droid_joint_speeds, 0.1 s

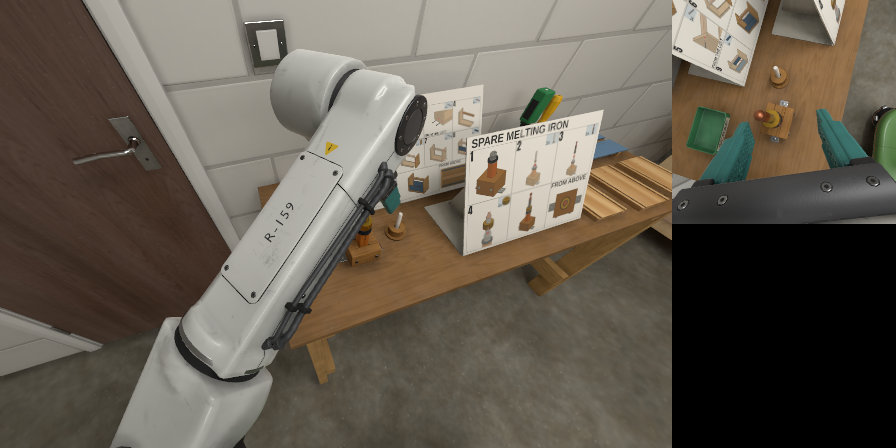R joints -63 67 72 132 92 88 8, 776 -33 259, 15 -48 -86, -95 -31 0, 71. Torso joints 440. Base. Head -25 50. Camera 512 163 556, 58 -27 -77, -42 -91 0

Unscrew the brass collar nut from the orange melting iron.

[-0.34, -0.30, 0.21, -0.26, 0.06, -0.09, 0.74, 0.24, 0.000, 0.000, 0.000, 0.00, 0.00, 0.00]
